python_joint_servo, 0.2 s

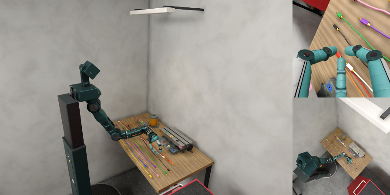R joints 28 23 81 -81 -68 -107, 436 -421 943, -7 -73 -68, 5 67 -74, 18, tips 0 -18 152, 15 8 152, -15 8 151. Torso joints 684. Base. Camera -466 -1320 1940, 59 71 -37, 77 -63 2
arm.servo_j([0.496, 0.403, 1.411, -1.422, -1.191, -1.865])
arm.gripper.move(0.018)
arm.move_thumb(0.000, -0.018, 0.152)
arm.move_index(0.015, 0.008, 0.152)
arm.move_middle(-0.015, 0.008, 0.151)
torso.move(0.684)
base.move(0.000, 0.000, 0.000)

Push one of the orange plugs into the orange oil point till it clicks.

arm.servo_j([0.600, 0.457, 1.214, -1.518, -1.091, -1.692])
arm.gripper.move(0.022)
arm.move_thumb(0.000, -0.019, 0.152)
arm.move_index(0.017, 0.010, 0.152)
arm.move_middle(-0.017, 0.010, 0.152)
